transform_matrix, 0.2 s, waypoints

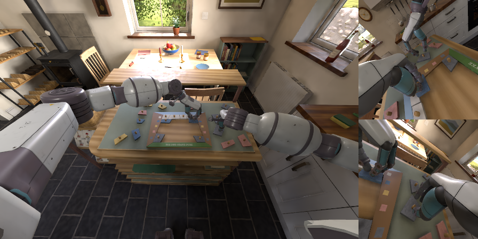R 604 -261 67, 6 -3 -100, 95 -30 6, 26, tips 21 35 153, 33 81 154, 9 81 154. L 678 -90 71, -1 -6 -100, 6 100 -6, 0, tips 22 -48 153, 34 -68 155, 9 -68 154. Base. Head 0 49. Camera 137 -1 662, 66 0 -75, 0 -100 0
right matrix: 0.300 0.952 0.057 0.604 0.954 -0.298 -0.033 -0.261 -0.014 0.064 -0.998 0.067; gripper: 0.026; thumb: 0.021 0.035 0.153; index: 0.033 0.081 0.154; middle: 0.009 0.081 0.154
left matrix: -0.998 0.060 -0.009 0.678 0.060 0.996 -0.061 -0.090 0.005 -0.061 -0.998 0.071; gripper: 0.000; thumb: 0.022 -0.048 0.153; index: 0.034 -0.068 0.155; middle: 0.009 -0.068 0.154
base: 0.000 0.000 0.000
head: 0.002 0.850

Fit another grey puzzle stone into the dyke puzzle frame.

right matrix: 0.299 0.952 0.058 0.603 0.954 -0.297 -0.038 -0.261 -0.019 0.067 -0.998 0.066; index: 0.034 0.081 0.154
left matrix: -0.998 0.060 -0.009 0.678 0.060 0.996 -0.061 -0.090 0.005 -0.061 -0.998 0.070; thumb: 0.022 -0.054 0.151; index: 0.033 -0.064 0.153; middle: 0.009 -0.065 0.153
head: 0.001 0.848
